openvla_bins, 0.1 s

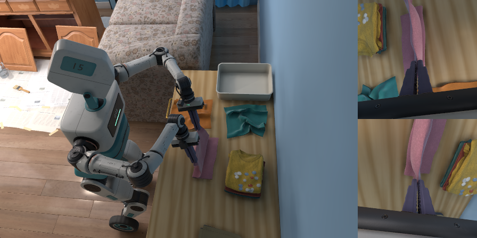R 75 200 1551, 34 74 58, 92 -12 -38, 4. L 99 45 1661, 29 85 44, -91 11 39, 4. Base. Camera 1493, -11 -60 -79

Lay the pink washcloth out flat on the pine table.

121 131 135 129 124 132 3 121 132 135 129 123 131 4 128 128 128
